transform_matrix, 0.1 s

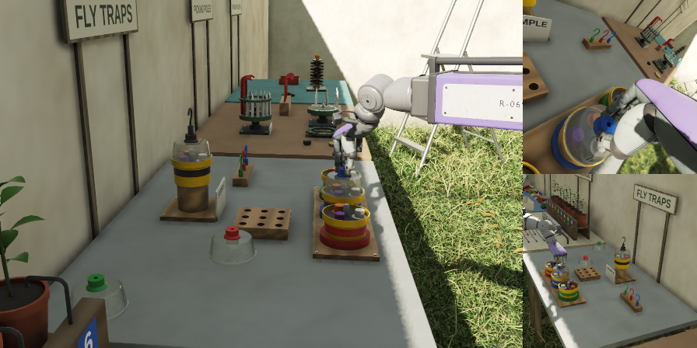R 467 -441 134, -1 0 -100, 34 -94 0, 19, tips 15 29 121, 24 61 123, 6 63 122, -8 29 64, -17 31 56. Base. Camera 624 820 521, 3 -95 -30, -100 -4 0
matrix: 0.939 0.344 -0.005 0.467 0.344 -0.939 0.003 -0.441 -0.004 -0.005 -1.000 0.134; gripper: 0.019; thumb: 0.015 0.029 0.121; index: 0.024 0.061 0.123; middle: 0.006 0.063 0.122; ring: -0.008 0.029 0.064; little: -0.017 0.031 0.056
base: 0.000 0.000 0.000

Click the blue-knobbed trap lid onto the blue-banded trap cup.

matrix: 0.939 0.343 -0.007 0.467 0.343 -0.939 0.010 -0.441 -0.003 -0.012 -1.000 0.133; gripper: 0.023; thumb: 0.015 0.026 0.121; index: 0.024 0.063 0.123; middle: 0.006 0.066 0.122; little: -0.016 0.031 0.057
